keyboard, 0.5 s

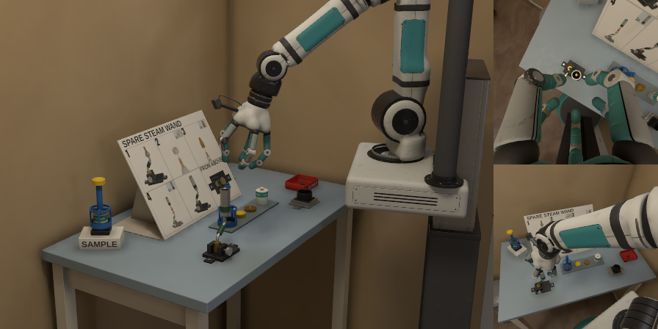R -18 556 1777, -33 94 -3, 77 28 57, 60, tips 0 -38 146, 36 -12 147, 22 31 147, -23 31 147, -36 -11 146. Base. Camera 814, 0 31 95, 100 -1 0

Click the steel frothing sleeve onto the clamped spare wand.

esc
